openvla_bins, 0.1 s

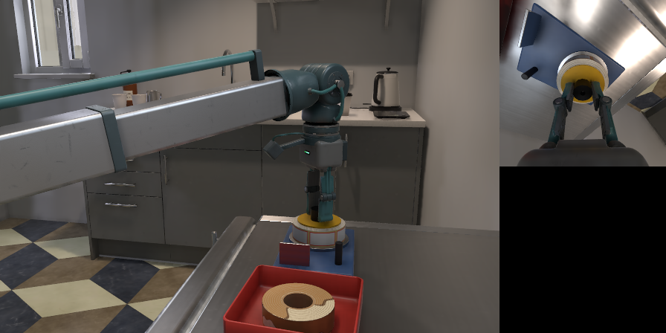R 128 79 818, 2 97 23, -37 -21 91, 31. Camera 346, -1 -97 -23

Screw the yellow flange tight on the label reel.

128 128 128 128 170 137 3
